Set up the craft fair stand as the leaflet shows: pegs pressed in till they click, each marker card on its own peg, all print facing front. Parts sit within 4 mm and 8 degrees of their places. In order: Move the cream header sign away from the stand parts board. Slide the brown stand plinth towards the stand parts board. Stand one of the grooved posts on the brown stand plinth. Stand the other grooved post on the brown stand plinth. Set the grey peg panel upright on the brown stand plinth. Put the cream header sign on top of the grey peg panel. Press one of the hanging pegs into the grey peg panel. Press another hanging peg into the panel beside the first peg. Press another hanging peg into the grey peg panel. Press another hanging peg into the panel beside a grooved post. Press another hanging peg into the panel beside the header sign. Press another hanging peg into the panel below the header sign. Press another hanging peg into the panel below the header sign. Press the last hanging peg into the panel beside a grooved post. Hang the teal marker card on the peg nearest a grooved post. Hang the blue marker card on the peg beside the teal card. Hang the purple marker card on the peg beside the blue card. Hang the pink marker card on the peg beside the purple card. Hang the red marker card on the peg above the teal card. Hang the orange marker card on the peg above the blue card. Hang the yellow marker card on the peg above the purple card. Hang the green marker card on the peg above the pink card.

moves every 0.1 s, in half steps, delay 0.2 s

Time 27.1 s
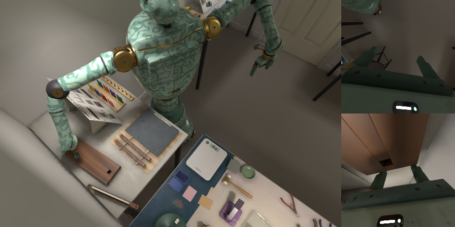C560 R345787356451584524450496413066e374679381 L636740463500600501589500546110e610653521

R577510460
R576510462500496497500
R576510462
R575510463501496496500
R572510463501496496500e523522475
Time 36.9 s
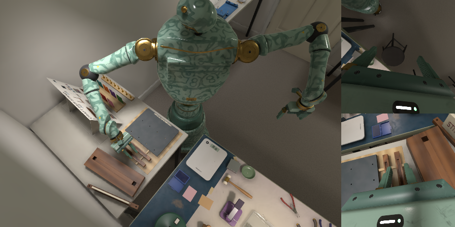C560 R448773337552574458437501422033e396694418 L659740380500600501600500498110e665653444

R499508501
R499504501
hold
R500500500
hold
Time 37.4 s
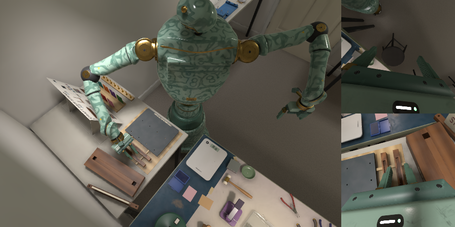C560 R448776337552574458437500423033e396695418 L659740380500600501600500498110e665653444

hold
R503520500497500500500
R504542499
R506548500499500499500
R503540500
R501524501
R501508501
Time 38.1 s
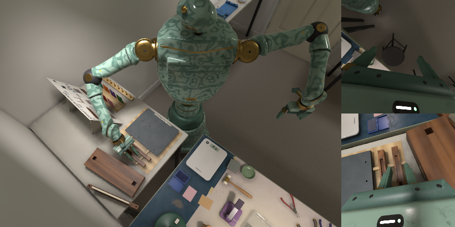C560 R449784337553573457437500422033e399702417 L659740380500600501600500498110e665653444

hold
hold
R500500500500500500467
hold
hold
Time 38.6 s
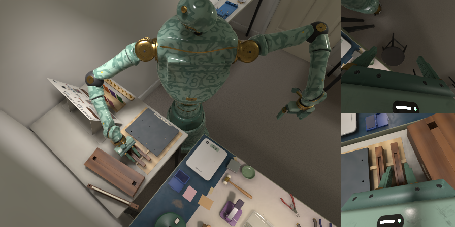C560 R449786337553573457437500423019e400702416 L659740380500600501600500498110e665653444

hold
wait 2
R500494500
R500472500
R500446500
R500420503
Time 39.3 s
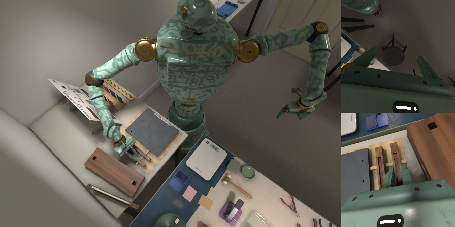C560 R449783337553573456437500423020e399701417 L659740380500600501600500498110e665653444

R497408503501500501500
R486414502507498510500
R469432502514496517500
R453460503520496525500
R448484502522496529500
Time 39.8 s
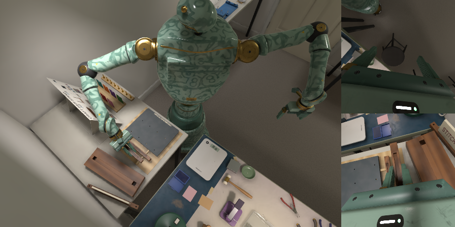C560 R445762337547579460438498422020e394688420 L659740380500600501600500498110e665653444

R445496502522498532500
R445500502522496532500e505490473
R448498500524496532500
R451496494524496532500
R455494484523496533500
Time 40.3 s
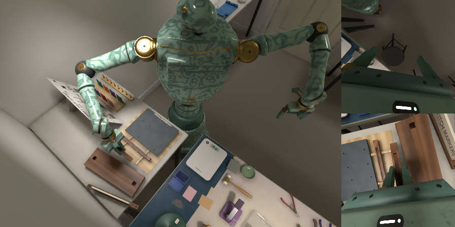C560 R430760337521596481441497419020e395685415 L659740380501600501600500498110e665653444

R463492472522494532500
R479490451523494531500
R491486432522494529500
R499482419519494529500
R496480425517494530500
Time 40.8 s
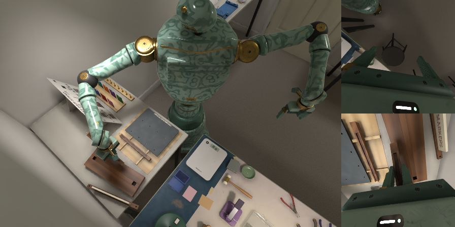C560 R423758327497600499445498416020e404685396 L659740380501600501600499498110e665653444

R469480464519496532500
R439484508520496530500
R417488540520498530500
R409492558519498529500
R407492565520498528500
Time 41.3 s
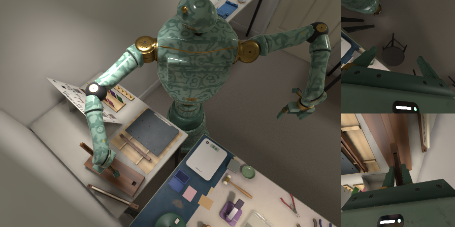C560 R411754322470594515449497414020e414681382 L659740380501600501600500498110e665653444

R407494565520498528500
R416506557518500525500
R430522549516500520500
R458530528509498513500
R484530509
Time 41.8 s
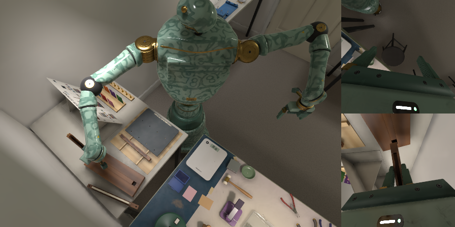C560 R388755337449581529450500414020e409680387 L659740380500600501600500498110e665653444

R499522501
R501514501500500500500
hold
R500504500
hold
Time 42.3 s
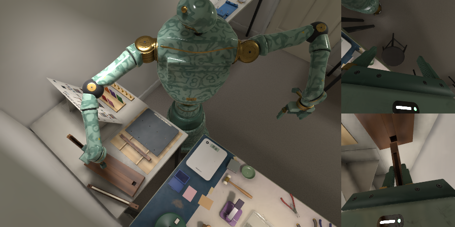C560 R386760338447579530450499413020e410683386 L659740380500600501600500498110e665653444

hold
hold
R506506495
R510514490
R507516493
R500512500
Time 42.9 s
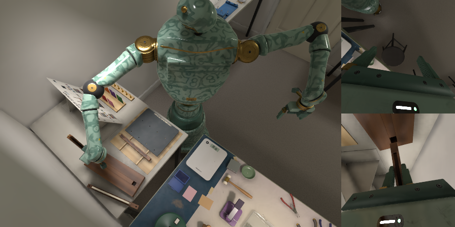C560 R387762337447579530450500413020e412684385 L659740380501600501600499498110e665653444

R496508504
R494508505
R494508503
R494508503
R496506504
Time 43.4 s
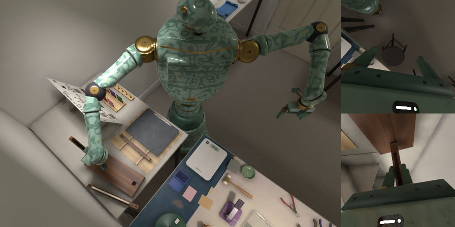C560 R387765337447579530450499413020e413686385 L659740380500600501600500498110e665653444

R496506504
R497504503501500501500
R499504501501500504500
R500504500504500507500
R501506499505500509500
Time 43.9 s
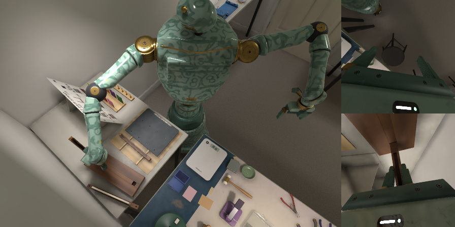C560 R386767338446579531450500413020e413687384 L659740380500600501600500498110e665653444

R503508497507500510500
R504504496505500512500
R503502497503500509500
hold
hold
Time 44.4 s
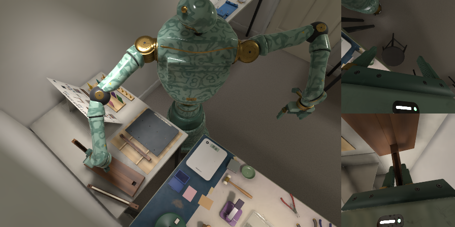C560 R387768337440573534450500413020e418690380 L659740380500600501600500498110e665653444

hold
R501502499501500504500
R504504499504500507500
R506510497504500507500
R503514497501500504500
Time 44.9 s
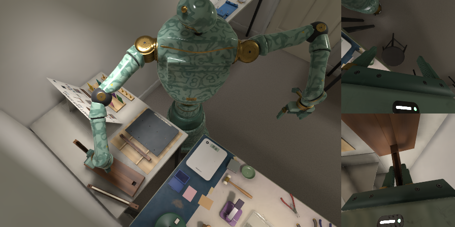C560 R388768337438570535450500413020e420691379 L659740380500600501600500498110e665653444

R503516497
R501516499
R501516499
R501514499
R501508499
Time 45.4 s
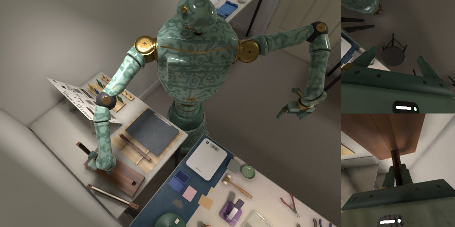C560 R388773337437569536450500413020e424695378 L659740380500600501600500498110e665653444

hold
hold
hold
R501502499500500500514
hold
hold
